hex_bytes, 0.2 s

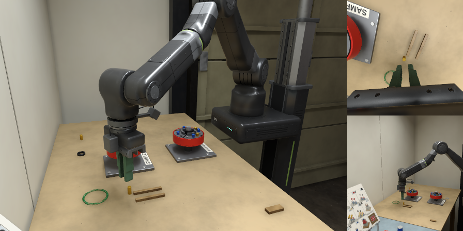R -116 330 536, 0 100 0, 68 0 -73, 15. Base. Camera 395, 0 31 95, 100 -1 0

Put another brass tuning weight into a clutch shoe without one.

804802822800800800DDF800800800
